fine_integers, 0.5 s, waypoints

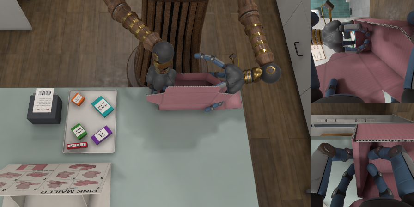R 472 -97 872, 11 0 -99, 70 71 8, 35, tips 0 -28 175, 27 4 175, 3 27 174, -26 -2 174. L 468 78 956, -4 -93 -37, -69 29 -66, 195, tips 0 123 171, 121 0 172, 0 -120 172, -126 -1 168. Base. Camera 1035 -171 2040, -40 4 -92, 2 100 4
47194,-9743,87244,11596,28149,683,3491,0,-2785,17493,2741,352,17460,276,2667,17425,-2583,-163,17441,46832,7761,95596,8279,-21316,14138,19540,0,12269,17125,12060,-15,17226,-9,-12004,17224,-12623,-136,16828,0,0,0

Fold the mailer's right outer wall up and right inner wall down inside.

47174,-10224,87061,11670,28466,2004,1074,0,-1799,17013,1047,-8,16594,-25,974,16548,-878,25,16506,46862,7751,95617,8319,-21316,14129,19540,0,12065,17193,11989,-15,17186,-21,-12082,17186,-12422,-66,16937,4,-12,0
